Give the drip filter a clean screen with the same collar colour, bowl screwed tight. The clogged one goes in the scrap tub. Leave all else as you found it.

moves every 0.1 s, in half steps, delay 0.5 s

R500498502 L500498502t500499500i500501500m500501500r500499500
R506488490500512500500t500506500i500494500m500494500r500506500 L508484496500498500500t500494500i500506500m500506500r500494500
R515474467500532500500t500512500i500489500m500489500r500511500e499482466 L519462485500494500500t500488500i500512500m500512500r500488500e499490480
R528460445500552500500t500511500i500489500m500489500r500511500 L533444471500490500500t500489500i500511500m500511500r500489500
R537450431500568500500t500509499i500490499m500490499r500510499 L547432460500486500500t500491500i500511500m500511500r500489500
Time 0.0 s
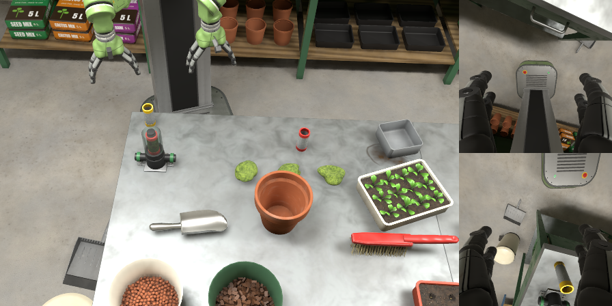C554 R411779540500600500596500530126t518426647i518574647m482574647r482426647e416742612 L490779554500600500405500470126t518574647i518426647m482426647r482574647e507731627

R545448424498576500500t500506500i500489500m500489500r500511500e502476458 L560430456500484500500t500494500i500511500m500511500r500489500e508470450
R551448426498576500500t500505500i500489500m500489500r500511500 L568436453500484500500t500495500i500511500m500511500r500489500
R557450428500576498500t500505500i500488500m500488500r500512500 L574446455500486500500t500495500i500511500m500511500r500489500
R561452430500576498500t500507500i500489500m500489500r500511500 L582458457500486498500t500493500i500510500m500510500r500490500
R567458433498578500500t500508500i500496500m500496500r500504500 L588472459498486498500t500492500i500504500m500504500r500496500
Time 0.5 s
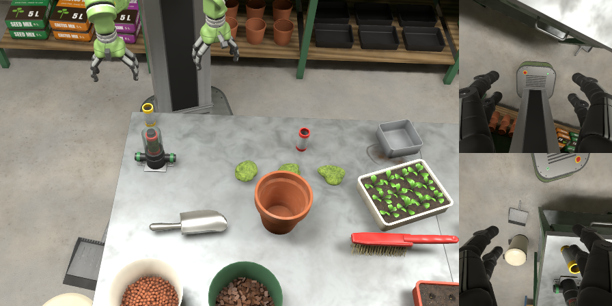C554 R415772531500600501600500500108t518438647i518562647m482562647r482438647e416738604 L495770549500600500406500465107t518562647i518438647m482438647r482562647e507728623

R572462437498578500500t500508500i500496500m500496500r500504500 L591482462498486498500t500492500i500504500m500504500r500496500
R580468445498578498500t500502500i500499500m500499500r500501500 L579488471500488500500t500501500i500502500m500502500r500498500
R588472453498578498500t500507500i500482498m500482498r500518498 L557494482500490500500t500493500i500519498m500519498r500481498
R593478462498578498500t500501500i500499500m500499500r500501500 L534498493498494498500t500499500i500501500m500501500r500499500
R597482472496578500500t500501500i500501500m500501500r500499500 Lt500496500
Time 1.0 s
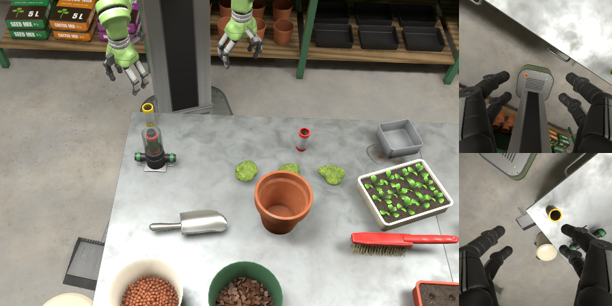C554 R430759510500600501575501434081t518448647i518545647m482545647r482455647e419725583 L516755536500600500412500452082t518552647i518454647m482454647r482546647e511718609

R599488484496576500500t500501500i500508501m500508501r500492501
R600492494498576498500i500504500m500504500r500496500
R584494503498564498500
R562496508498546498500 L500498502
R536500509498526498500
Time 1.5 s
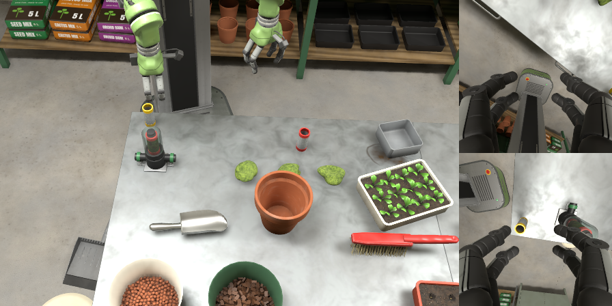C554 R454752496499600501510501400066t518456647i518537646m482537646r482463646e430717565 L532753529500600500417500444066t518545647i518463647m482463647r482537647e518715601

R512500506500510498500
R498498504500502498500
hold
hold
R500498502
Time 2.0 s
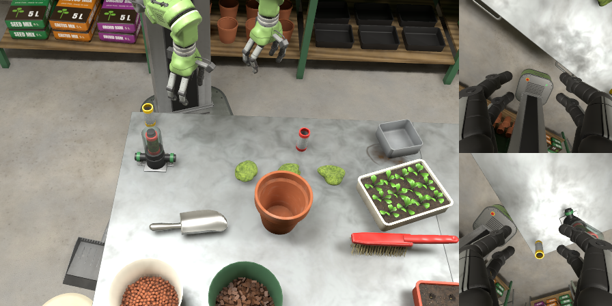C554 R476750494499600500454500411070t518457647i518543647m482543647r482457647e443715559 L532753529500600500417500444071t518544647i518457647m482457647r482543647e518715601

hold
hold
L498498504
hold
hold
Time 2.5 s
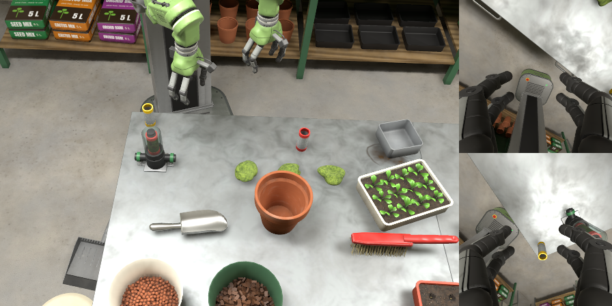C554 R476751495500600500452500412070t518457647i518543647m482543647r482457647e443716559 L532753529500600500417500444071t518544647i518457647m482457647r482543647e518715601

hold
B501501498
B507504489
B518511474
B529517458
B538522445
